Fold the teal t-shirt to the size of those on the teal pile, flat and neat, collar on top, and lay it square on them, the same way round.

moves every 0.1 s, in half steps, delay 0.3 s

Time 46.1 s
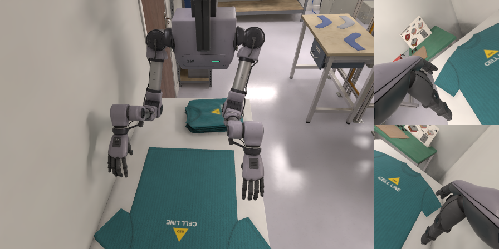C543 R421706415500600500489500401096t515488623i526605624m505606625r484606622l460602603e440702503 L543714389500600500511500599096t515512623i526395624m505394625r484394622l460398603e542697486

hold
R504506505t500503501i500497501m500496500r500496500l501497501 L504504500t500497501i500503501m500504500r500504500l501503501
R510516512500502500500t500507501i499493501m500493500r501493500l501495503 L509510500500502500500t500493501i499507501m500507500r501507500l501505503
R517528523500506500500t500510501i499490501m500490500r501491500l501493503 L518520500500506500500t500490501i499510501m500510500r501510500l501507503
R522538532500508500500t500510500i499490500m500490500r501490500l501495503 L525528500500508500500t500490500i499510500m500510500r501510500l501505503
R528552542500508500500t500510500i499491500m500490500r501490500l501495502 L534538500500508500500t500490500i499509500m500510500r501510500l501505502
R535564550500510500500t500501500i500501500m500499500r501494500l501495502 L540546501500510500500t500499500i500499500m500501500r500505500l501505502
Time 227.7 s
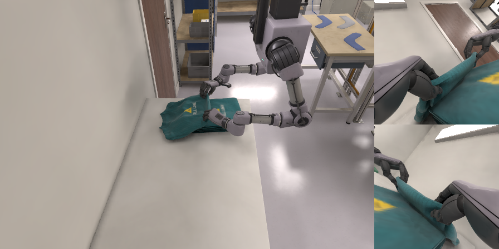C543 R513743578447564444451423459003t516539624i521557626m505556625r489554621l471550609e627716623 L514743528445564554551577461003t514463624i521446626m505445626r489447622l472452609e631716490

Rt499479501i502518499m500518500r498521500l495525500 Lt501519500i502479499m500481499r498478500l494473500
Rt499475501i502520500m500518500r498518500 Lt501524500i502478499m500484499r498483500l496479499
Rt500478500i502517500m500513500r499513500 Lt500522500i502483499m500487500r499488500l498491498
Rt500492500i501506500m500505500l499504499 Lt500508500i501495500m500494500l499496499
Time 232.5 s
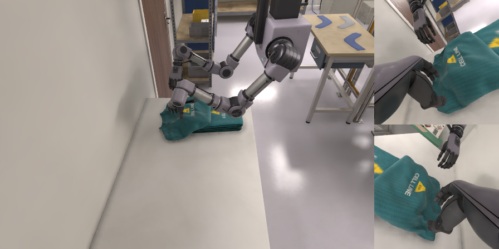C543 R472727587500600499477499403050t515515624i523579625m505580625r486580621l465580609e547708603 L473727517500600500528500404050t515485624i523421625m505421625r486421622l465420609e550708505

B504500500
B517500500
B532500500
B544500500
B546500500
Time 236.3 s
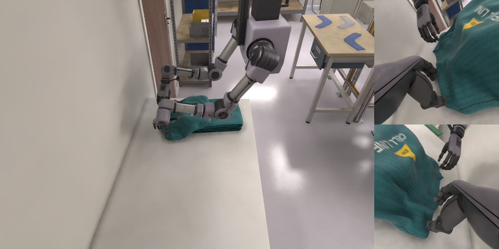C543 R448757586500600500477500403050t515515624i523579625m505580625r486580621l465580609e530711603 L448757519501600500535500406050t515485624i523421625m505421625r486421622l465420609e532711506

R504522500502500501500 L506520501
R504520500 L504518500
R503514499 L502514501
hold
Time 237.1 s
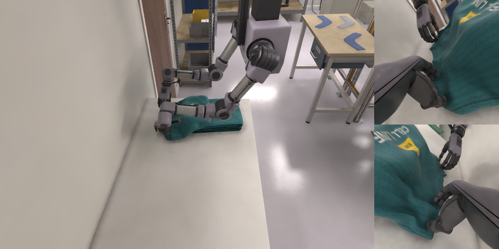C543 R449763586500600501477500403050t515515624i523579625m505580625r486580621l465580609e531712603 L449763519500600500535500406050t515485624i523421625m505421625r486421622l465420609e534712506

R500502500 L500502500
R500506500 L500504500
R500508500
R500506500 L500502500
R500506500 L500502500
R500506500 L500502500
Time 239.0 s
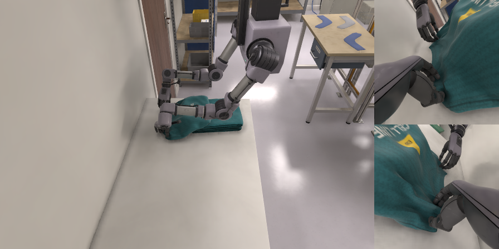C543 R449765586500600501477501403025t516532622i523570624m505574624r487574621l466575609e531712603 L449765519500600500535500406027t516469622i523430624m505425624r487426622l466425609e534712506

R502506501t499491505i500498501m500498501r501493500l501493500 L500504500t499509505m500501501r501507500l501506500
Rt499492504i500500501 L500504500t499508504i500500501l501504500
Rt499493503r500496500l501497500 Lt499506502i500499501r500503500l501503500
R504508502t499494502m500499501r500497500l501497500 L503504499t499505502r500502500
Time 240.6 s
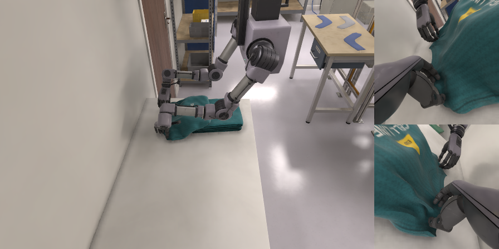C543 R448765586499600501477500403036t515522624i523573625m505573625r487573622l467573609e531712603 L449765519499600500535500406039t515481624i523428625m505426625r487427622l467427610e534712505

R504508500t500504501i499494500m500494500r500495500l501495500 Lt500494500m500505500r500505500l501505500
Ri499494500r500495500l501495500 Lt500496500i500504500m500505500r500506500l501505500
Rt500505500i499494500m500495500r500495500l501495500 L503506499t500495500i500504500m500505500r501506500l501505500
Rt500507500i499494500m500494500r500495500l501495500 Li500504500m500505500r500506500l501505500
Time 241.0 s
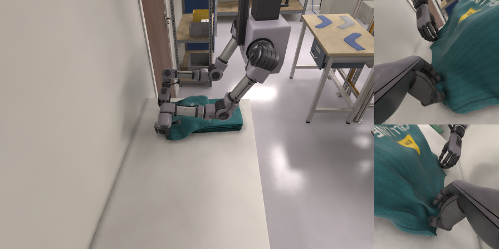C543 R449765586499600501477501403029t515525624i522569625m505568625r487567622l468567610e531712603 L449765519499600500535500406028t515475624i522433625m505432625r487433622l468433610e534712506

Ri499494500m500494500r500495500l501495500 Lt500496500i500504500m500505500r500505500l501505500
R505508498t500507500i499493500m500494500r500495500l501494500 Lt500496500i500504500m500505500r501506500l501506500
R505506498t500507499i499492499m500494499r500495500l501494500 Lt500495500i500504500m500506500r501506500l501506500
Rt501508499i499492499m500494499r500495500l501494500 Lt500495500i500504500m500506500r501506499l501506500
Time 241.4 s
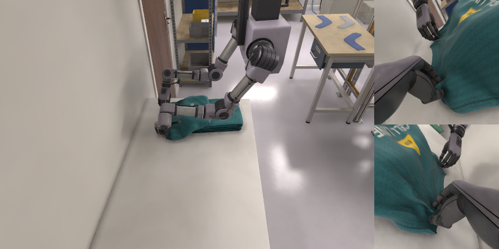C543 R448764586500600501477501403018t515529625i522562626m505561626r488560622l469561610e531712603 L449765519499600500535500406018t515470624i522437625m505437625r488441622l469439610e534712506

Rt501507499i499492499m500495500r500495500l501494500 L504504497t500495500i500505500m500506500r501506499l501506500
Rt501506500i499493499m500495500r500495500l501494500 Lt500495500i500505500m500506499r500506500l501506499
R504508500t501506500i499492498m500495500r500495500 Lt500494500i500505500m500507499
Rt501502499m500494499r500495500 Lt501493499i499506499m500507499
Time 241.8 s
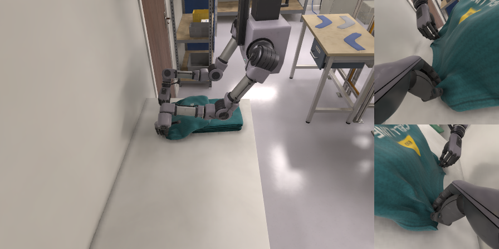C543 R449764586500600501477501403004t514536625i521555626m505554625r489554622l471553610e531712603 L449765519499600500535500406007t515465625i521442625m505443626r489448622l471447610e534712506

Rt501512496i499492497m500496498 Lt501491499i499507499m500502499
Rt503530488i499483493m500492495 Lt501496499i499508499
R504508502t506544477i498476488m500488493 Lt501487496i499507497m500506497
Rt508548471i498472485m500486492 Lt504469487i499516493m500512495
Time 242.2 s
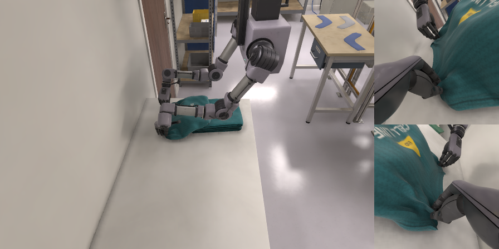C543 R449764586499600500477500403001t515535625i521552626m505551626r489548622l472548610e531712603 L449764519499600500535500406003t514463626i521445626m505447627r489453622l472452609e534712506

L504506497t507455475i498523488m500516493
Lt508450470i498525486m500516491
Lm500516491
Rm500485492
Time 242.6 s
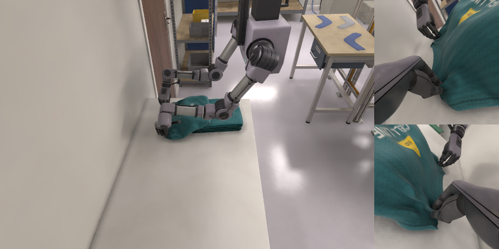C543 R449764586500600501477500403000t514538625i521552626m505552626r489547622l472548610e531712603 L449765519499600500535500406000t514463626i521448626m505448626r489453622l472452609e534712506

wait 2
R504500500496502500500 L505498498503500499500
R504494497493504501500 L507490499506500501500
R503488495493504501500 L506484501508500502500
R501480494492504502500 L504480502510500503500
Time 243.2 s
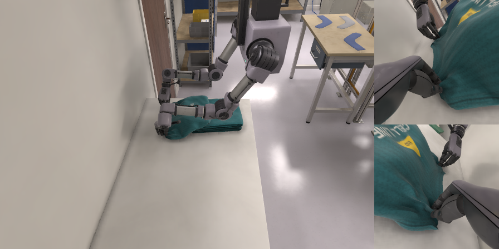C543 R449764586499600500477500403000t514538625i521552626m505552626r489547622l472548610e531712603 L449764519499600500535500406000t514461625i521446626m505447626r489453622l472452609e534712506

R500476496489506503500t508546472 L502476501510498503500
R503476495487506502500 L504474500512498504500
R505472496487506502500 L508470502513498505500
R504468497485506503500m500484491 L510466503513498505500
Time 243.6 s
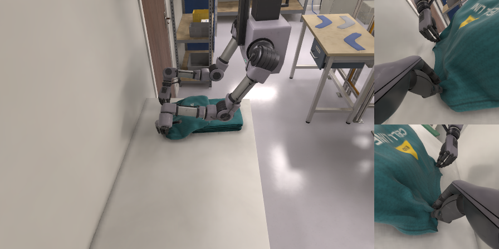C543 R449762584498600495474495404000t514539625i521552626m505553626r489547622l472548610e533713604 L450761520498600506535506406000t514461625i521446626m505447627r489453622l472452609e535713504

R507464499484508505500 L511462501515498506500
R508460502484508505500 L512460502517496507500
R512458502481508506500 L513458500519494508500
R515454501478508507500 L516454499520492509500
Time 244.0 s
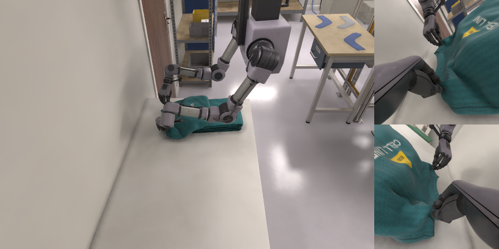C543 R450755583496599485470485406000t514539625i521552626m505553627r489547622l472548610e536715607 L451755520495599514536515408000t514461625i521446626m505447627r489453622l472452609e539715501

R520452501478508507500 L520454501520492509500
R522452501480508508500 L522454501520492509500
R525454500480508508500 L525456500520492509500
R528460499482506509500 L527460501517492507500
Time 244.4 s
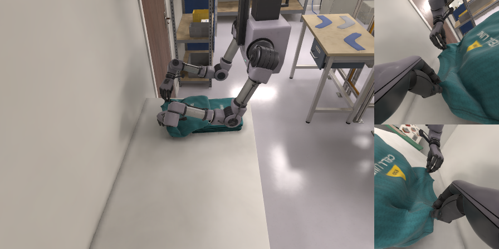C543 R452746583490596473465471411000t514539625i521552626m505553627r489547622l472548610e542717612 L454745521488596527539529413000t514461625i521446626m505447627r489453622l472452609e545718496

R531464501485506508500 L529464502514492507500
R533466502486506506500 L531468501514492507500
R534472500486506504500 L534474500512494507500
R534476500489506503500 L534474500511494506500
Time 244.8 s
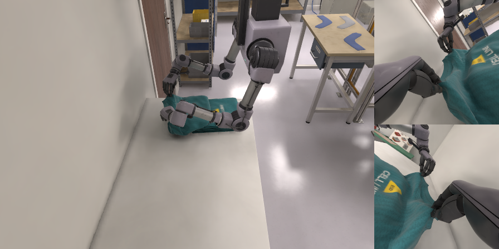C543 R457736582482590461462457418000t514540625i521552626m505553627r489547622l472548610e550720619 L459735521480590538541543420000t514461625i521446627m505447627r489453622l472452609e554720490

R535478503491506504500 L534478500509496505500
R535480503493506505500 L534482500508496502500
R531484501494504503500 L531486501505496503500
R529486502495504502500 L530486500505496503500
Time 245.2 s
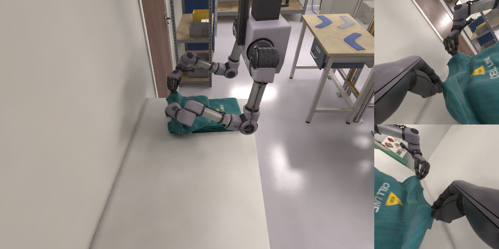C543 R464729582477586454460448424000t513540625i521552626m505553627r489547622l472548610e560721624 L466728522473586545543552426000t514460625i521445627m505446627r489453622l472452609e564722485

R526488502495502502500 L525488500505496503500
R524492501495502502500 L522492501504498502500
R522492501496502503500 L522492501504498502500
R520494501497502501500 L521492500504498502500
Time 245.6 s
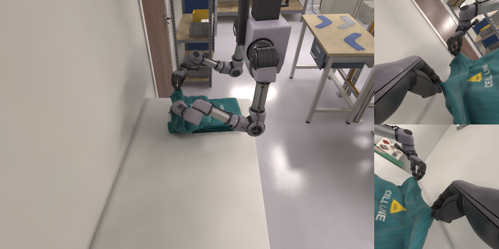C543 R471725583473583451459444428000t513540625i521552626m505554627r489547622l472548610e569721628 L472725522470583547544556430000t514460625i521445627m505446627r489453622l472452609e572722482

hold
R502498501
Lm500518490
L500500500
